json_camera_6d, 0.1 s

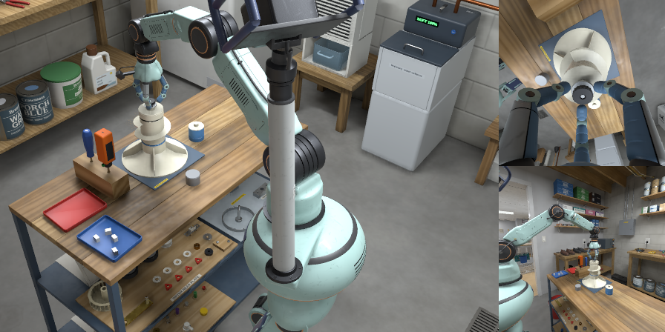R -324 -214 1877, -3 78 63, 5 -62 78, 42, tips 0 -29 146, 25 15 147, -25 14 146. Base. Camera 2045, 3 -78 -63
{"arm": {"position": [-0.324, -0.214, 1.877], "rotation": [-0.998, -0.057, 0.016, 0.048, -0.624, 0.780], "gripper": 0.042, "thumb": [0.000, -0.029, 0.146], "index": [0.025, 0.015, 0.147], "middle": [-0.025, 0.014, 0.146]}, "base": [0.000, 0.000, 0.000]}

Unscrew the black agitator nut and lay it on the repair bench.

{"arm": {"position": [-0.324, -0.214, 1.877], "rotation": [-0.863, -0.339, 0.374, 0.504, -0.527, 0.684], "gripper": 0.042, "thumb": [0.000, -0.029, 0.146], "index": [0.025, 0.014, 0.147], "middle": [-0.025, 0.015, 0.146]}, "base": [0.000, 0.000, 0.000]}
